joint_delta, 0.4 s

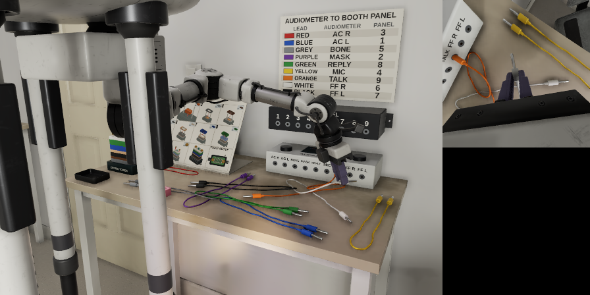R joints -11 97 98 106 -79 -67 -53, 667 -378 76, 25 -25 -94, -70 -71 1, 12. Torso joints 668. Base. Camera -361 -603 438, 82 51 -26, 52 -85 -1

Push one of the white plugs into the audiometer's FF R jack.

R561510526394519422216488
